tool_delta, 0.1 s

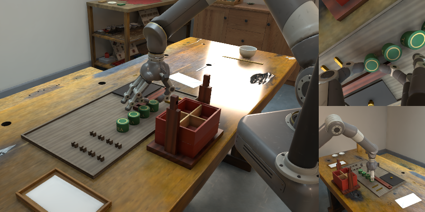R -6 524 1023, -3 100 -2, -93 -3 -37, 35, tips 0 -31 158, 30 112 167, 0 28 160, -30 112 167. Base. Camera 567, 2 47 88, 100 -4 0

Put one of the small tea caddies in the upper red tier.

R500500495500500500485t500507497i500492505m500488495r500492505 B500500500
